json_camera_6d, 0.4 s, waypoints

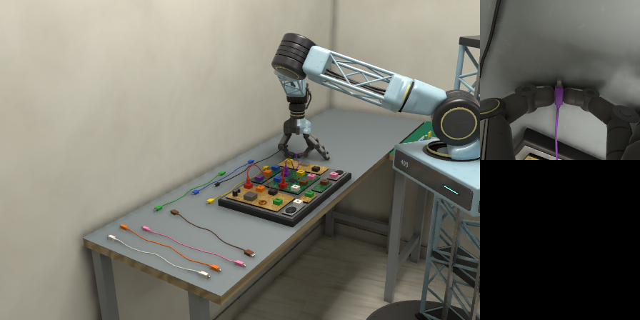R 238 -11 2068, 2 93 36, 100 0 -7, 6, tips 0 -17 157, 30 124 158, 0 12 159, -30 124 158. Base. Camera 739, -3 -93 -36
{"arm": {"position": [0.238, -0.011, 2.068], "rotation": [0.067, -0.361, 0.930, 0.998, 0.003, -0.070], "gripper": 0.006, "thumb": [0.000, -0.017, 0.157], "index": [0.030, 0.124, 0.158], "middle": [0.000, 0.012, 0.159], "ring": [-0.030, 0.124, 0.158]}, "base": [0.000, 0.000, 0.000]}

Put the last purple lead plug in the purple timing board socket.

{"arm": {"position": [0.232, -0.026, 2.058], "rotation": [0.067, -0.361, 0.930, 0.998, 0.003, -0.070], "gripper": 0.000, "thumb": [0.000, -0.015, 0.156], "index": [0.030, 0.126, 0.156], "middle": [0.000, 0.008, 0.157], "ring": [-0.030, 0.125, 0.157]}, "base": [0.000, 0.000, 0.000]}
